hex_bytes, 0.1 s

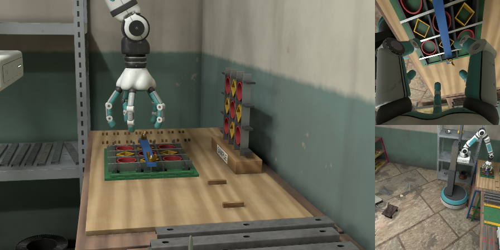R -135 263 1245, 1 100 -1, 51 -1 -86, 110, tips 0 -64 146, 60 -20 146, 37 51 146, -37 51 147, -60 -19 147. Base. Camera 414, 0 21 98, 100 -1 0

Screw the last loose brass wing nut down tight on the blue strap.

7ED7BA7C480680582C4CD800800800800800800800800800800800800800800800800800800
